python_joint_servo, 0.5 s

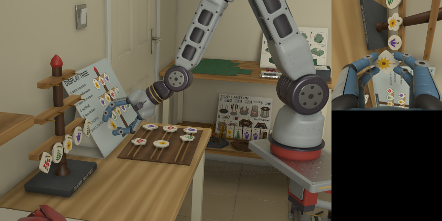R joints 12 23 134 24 -30 -6, 851 -167 159, 71 -35 -61, 49 -36 79, 33, tips 19 -25 146, 18 23 146, -18 23 146, -18 -25 146. Torso joints 385. Base. Camera 1152 1109 614, -33 -89 -30, -94 34 2
arm.servo_j([0.201, 0.401, 2.330, 0.416, -0.531, -0.103])
arm.gripper.move(0.033)
arm.move_thumb(0.019, -0.025, 0.146)
arm.move_index(0.018, 0.023, 0.146)
arm.move_middle(-0.018, 0.023, 0.146)
arm.move_ring(-0.018, -0.025, 0.146)
torso.move(0.385)
base.move(0.000, 0.000, 0.000)

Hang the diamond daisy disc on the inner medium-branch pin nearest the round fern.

arm.servo_j([-0.002, 0.525, 2.306, 0.593, -1.041, -0.163])
arm.gripper.move(0.017)
arm.move_thumb(0.019, -0.019, 0.144)
arm.move_index(0.018, 0.013, 0.143)
arm.move_middle(-0.018, 0.012, 0.142)
arm.move_ring(-0.018, -0.014, 0.142)
